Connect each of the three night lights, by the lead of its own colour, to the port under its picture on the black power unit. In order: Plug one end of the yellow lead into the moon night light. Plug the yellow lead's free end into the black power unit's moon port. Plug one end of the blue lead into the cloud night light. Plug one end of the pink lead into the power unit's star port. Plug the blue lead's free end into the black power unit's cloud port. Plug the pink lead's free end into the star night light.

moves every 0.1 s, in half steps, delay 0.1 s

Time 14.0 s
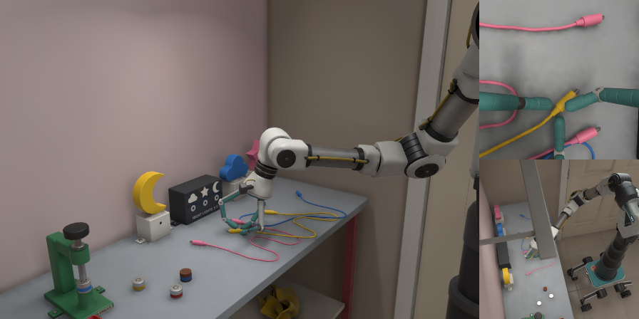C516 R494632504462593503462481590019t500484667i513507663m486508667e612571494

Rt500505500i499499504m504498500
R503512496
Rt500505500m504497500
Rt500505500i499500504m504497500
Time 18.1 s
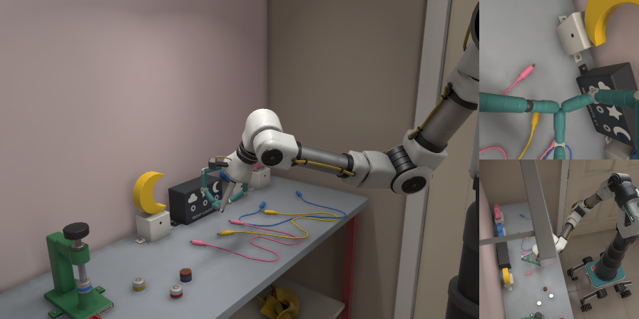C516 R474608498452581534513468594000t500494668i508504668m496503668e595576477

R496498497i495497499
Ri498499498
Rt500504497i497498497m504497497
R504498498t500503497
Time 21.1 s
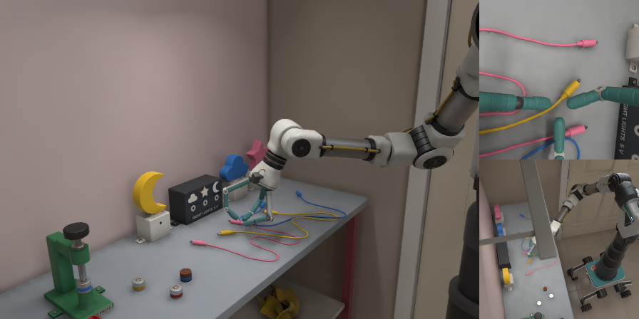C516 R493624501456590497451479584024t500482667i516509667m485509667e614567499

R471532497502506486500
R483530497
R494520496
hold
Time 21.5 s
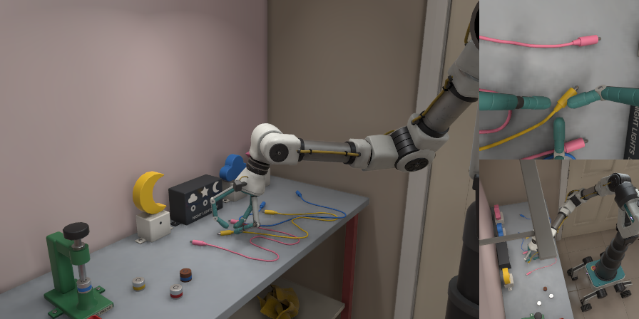C516 R489630501464593499452482586024t500481668i516509668m484509668e606568497

hold
Rt500502500i499499500m501499500
Rt500505500i495498500m504497500
Rt500505500
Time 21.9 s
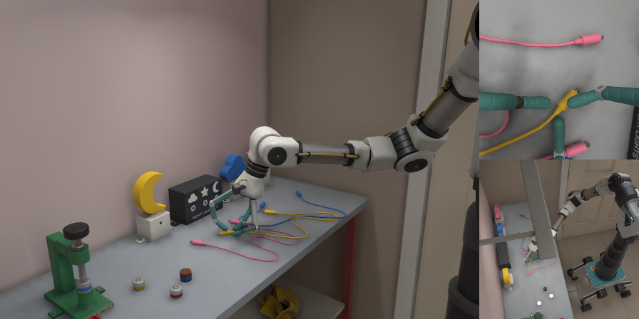C516 R489631501464593499452482586023t500483668i516509668m485509668e606568497

Rt500505500i495498500m504498500
Rt500505500i496497500m505498500
Rt500505500i496497501m501500500
Rt500505500i496498501
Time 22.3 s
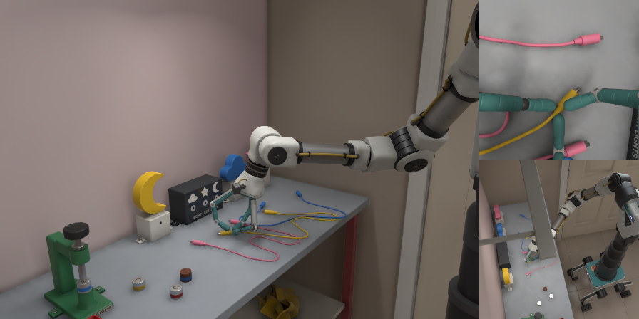C516 R489631501464593500452482586010t500490668i510506667m489506668e606568497

Rt500505500i496498501
Rt500505500i496498501
R501502497
Rt500500499i497498501
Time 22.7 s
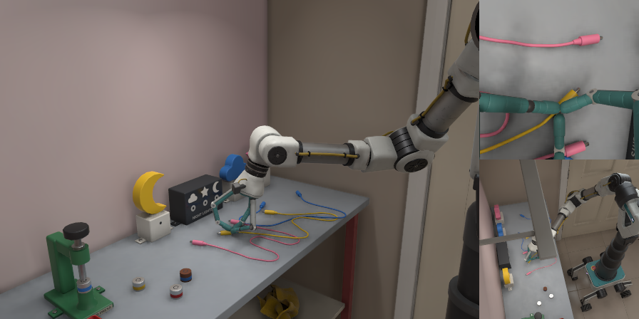C516 R489630501464593500452482586004t500496668i506504666m489507668e606568497

Rt500500499i497498501
Rt500503498i499499500m502498498
Rt500506497i497498499m505497497
Rt500508496i495497497m507495496
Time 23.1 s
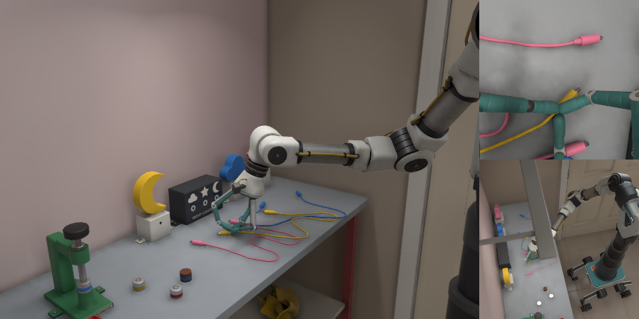C516 R489630501464593500452482586003t500495668i505503666m489507667e606568497

hold
Rt500505498i497497499m502497499
Rt500504498i496496499m501499500
hold
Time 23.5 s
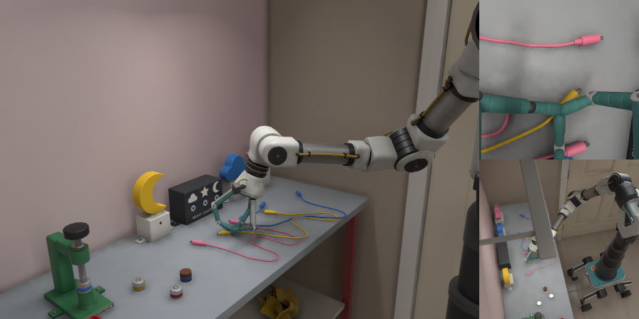C516 R489631501464593500452482586000t500497667i505505666m493504665e606568497

hold
R501498497
hold
Ri496496498m502499499
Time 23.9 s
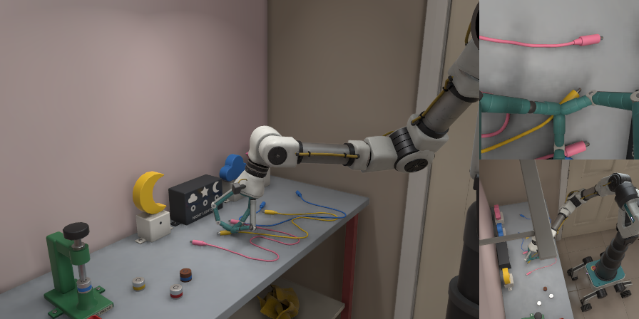C516 R489630501464593500452482586000t500497667i505505666m493504666e606568497

Rt500505497i495495498m503498499
R501498497t500506496i494495497m503498498
hold
Rm503498498
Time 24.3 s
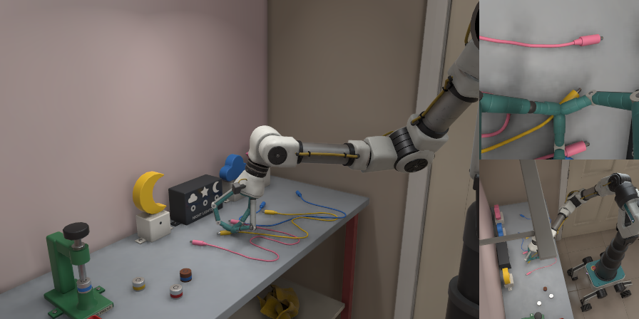C516 R489630501464593499452482586000t500497667i505504666m493504666e606568497

Rt500506497
Rt500505497i495496497
Rt500501497i498498498m501499499
Rt500491499i506502500m495502501
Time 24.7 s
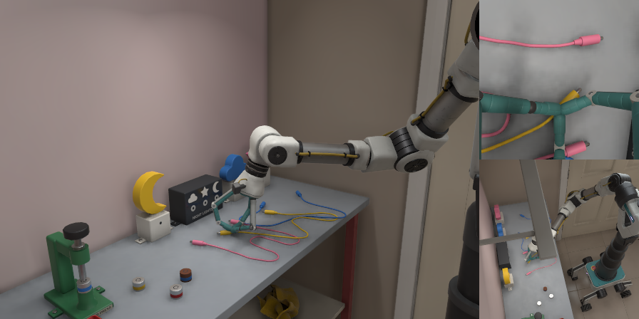C516 R489630501464593499452482586000t500497667i505505666m493504665e606568497

Rt500483500i512506501m490505502
Rt500485501i512507502m490506502
Rt500492501
Ri503501501
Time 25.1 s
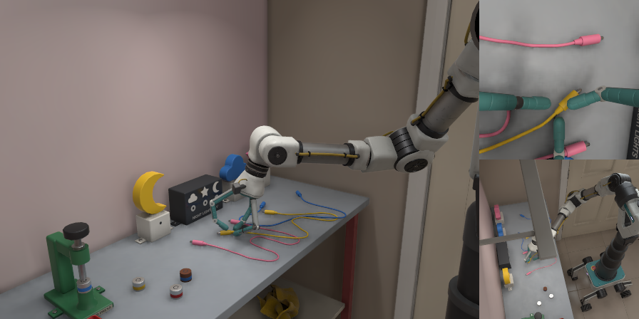C516 R489631501464593499452482586026t500480667i516510667m484509667e606568497

hold
Rt500501500i500499500
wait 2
R501488497
R504480498
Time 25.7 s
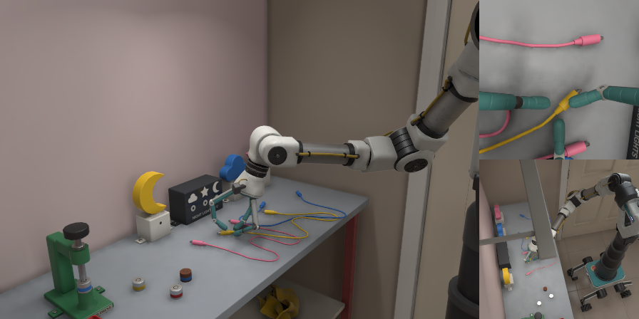C516 R489631501464593499452482586028t500481667i518510668m483510667e606568497

R517468498
R531462495
R538464492
R536474491
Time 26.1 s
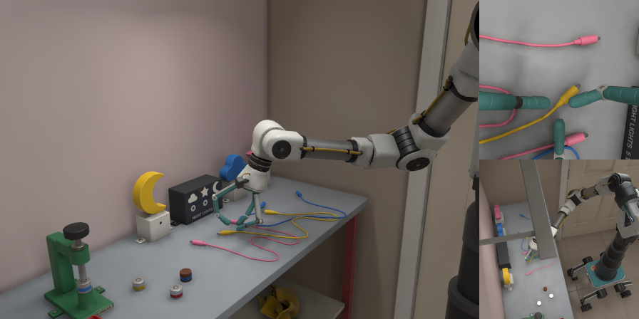C516 R492625500464593500452482586028t500481667i518510668m483510667e610567499

R523486493
hold
hold
hold
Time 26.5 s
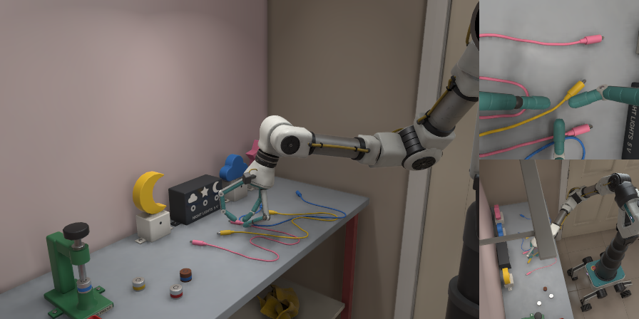C516 R495624500464593499452482586028t500481667i518510668m483510667e612567499

R495500498500500504500t500501500i498499499m502499500
R487506502500500509500t500502499i497498498m503498499
R478514505500498518500t500501500i499499500m501499500
R471522506499498525500t500502499i498499499m502499499
R471532506499498525500t500500501i500500501m500500501
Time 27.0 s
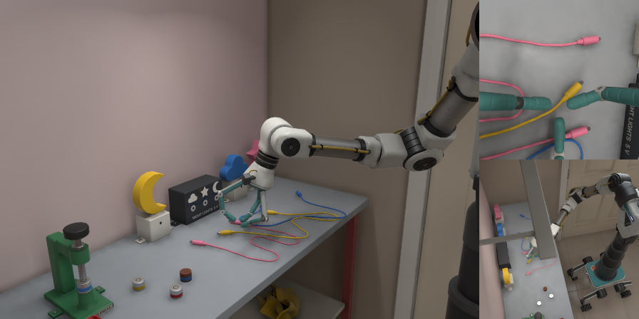C516 R492625500458591499453479586023t500482667i516509667m485509667e614568498

R473536505499498521500
R480534501t500499501
R488528499
Rm499500500
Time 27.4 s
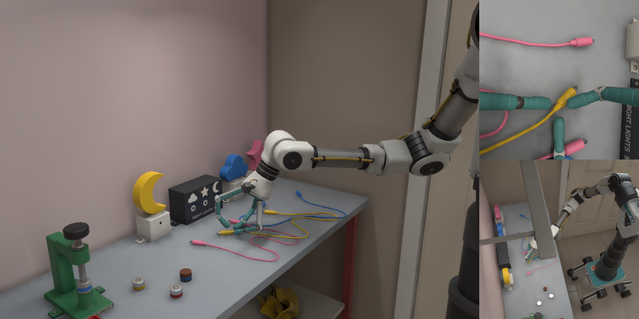C516 R488630501449586498454475585023t500482667i516509667m485509668e616571495

hold
R501508497
Rt500502501i498499500m500499502
R501508497500500500500t500504501i496498500m502498502
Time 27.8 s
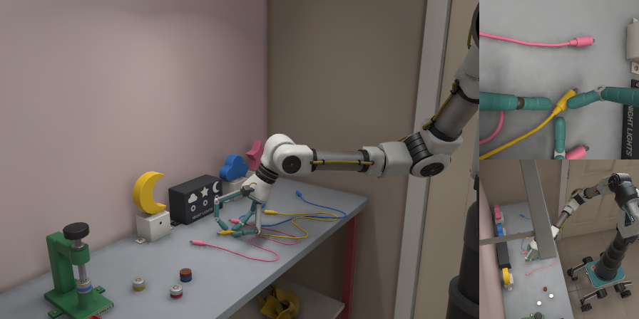C516 R487631501448586498455474585022t500483667i515509667m486509666e615571495

Rt500504501i500500501m502498502
Rt500505500m503497501
Rt500505500i501500500m503497501
R503506496t500505500m503497501
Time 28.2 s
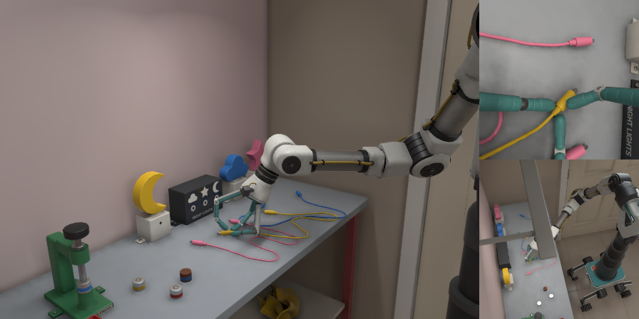C516 R487631502448585499455474585014t500489667i515509667m490507667e616571495

Rt500499500m503497501
Rt500501500i500500501m499499501
Rt500503498i497499499m501497499
Rt500505497i495498498m502496497
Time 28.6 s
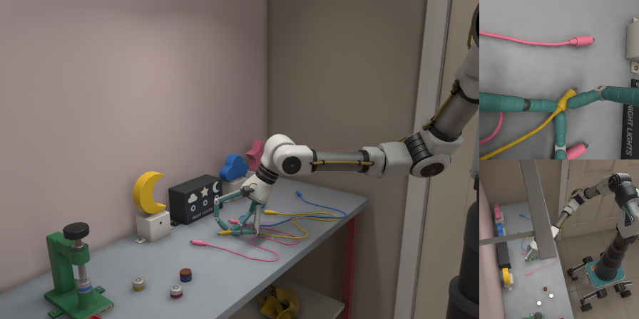C516 R487631502448586499455474585012t500491668i516509667m492506667e616571495

Ri495497498
Rt500503499m503496498
Ri499499501
Ri500500502
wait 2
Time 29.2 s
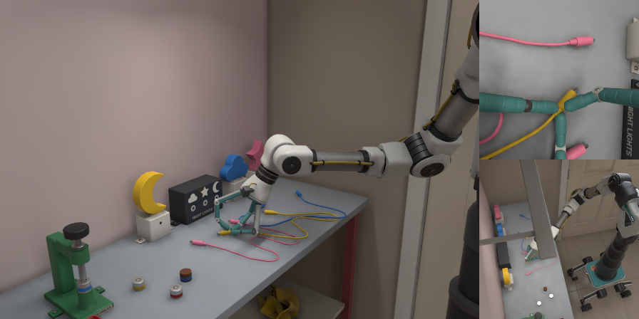C516 R487631502448586499455474585009t500493667i512507664m492507667e616571495

R503494496
R503480496m503495497
R501456497500504500500
R501436497502510504500t500504499i498499500m504496498
R496422493504522507500t500502499i499500500m502497499
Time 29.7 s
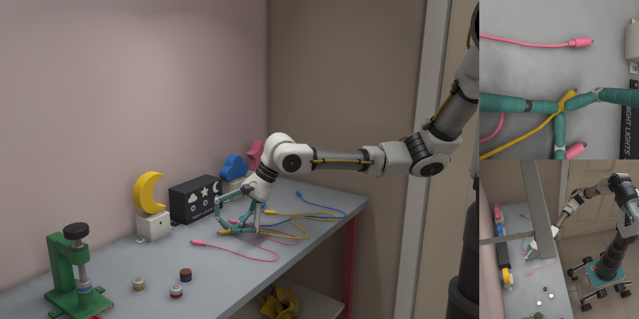C516 R487628501448586499456474586009t500493667i513507666m492506667e616570496

R490420489505532509500t500502499m503497499e494510483
R478426484505538509500t500503499
R468434481505542511500
R457446477505544511500
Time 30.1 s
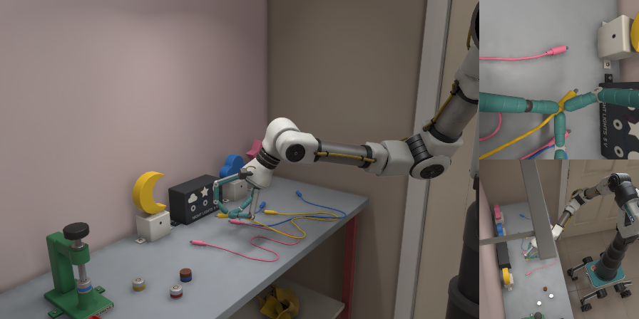C516 R485615501445583510472471592008t500493667i512507666m492506668e613573491

R450456476505544511500
R444470475505544511500
R439480473506542512500
R436490472506542512500
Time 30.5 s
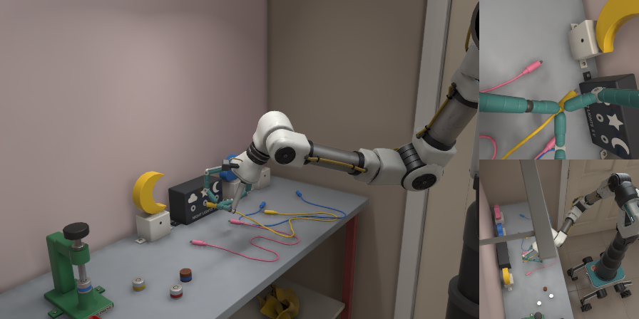C516 R478609499445580524494468594007t500494667i512507666m492506668e605576483

R432494472506544512500e421506430
R429502471506544512500
R425510469506542512500
R421520469505538511500
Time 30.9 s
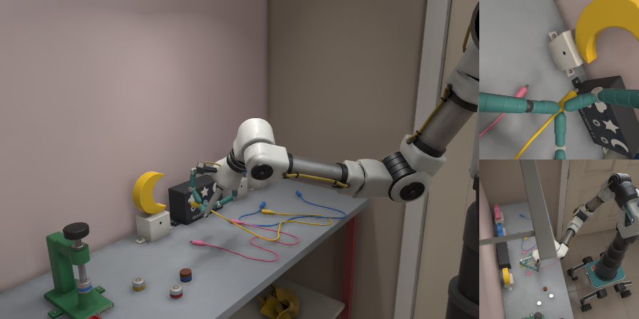C516 R465608496448575542523465591007t500494667i512507666m492506668e588577468

R420534467505532509500
R427548472504522507500
R440556479
R459552485t500503499i499499500m504496497e462482483
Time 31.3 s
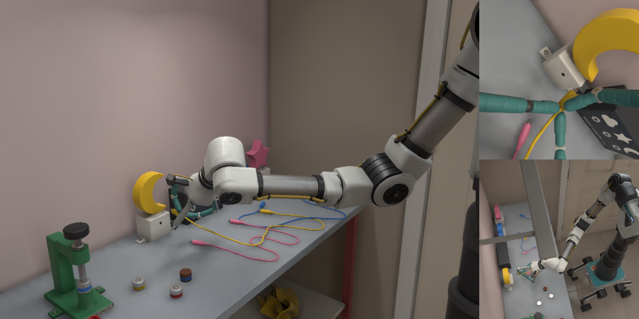C516 R454613492453571551539465585007t500494667i512507666m492506668e578575459

R475542490t500502499e477488494
R488524495500500500500
Rt500503499
R500502496i499499500m505496497
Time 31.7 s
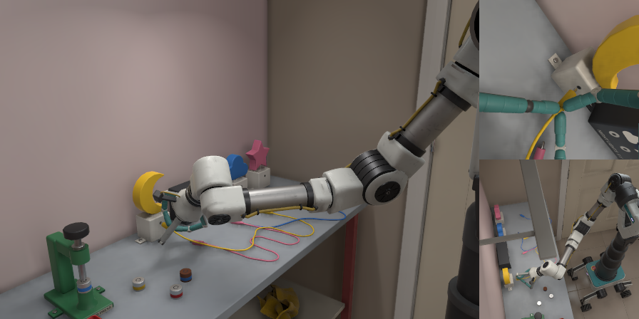C516 R448621491453571553541464584007t500494667i511506666m492506668e573572457

Rt500504498i498499499m506495496
hold
hold
R504500507500498500500
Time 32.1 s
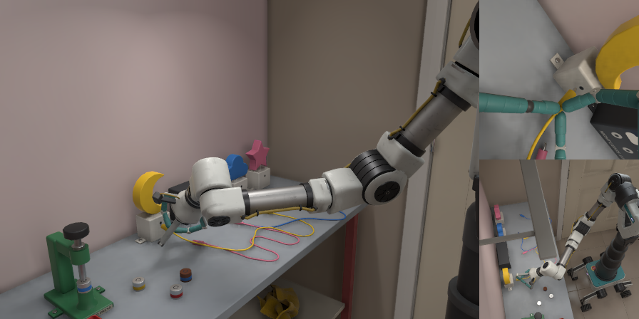C516 R448621490453571553541465584005t500495667i510506665m492507668e573572457

R505504518
R502504521
R497500515501498502500
R493496508
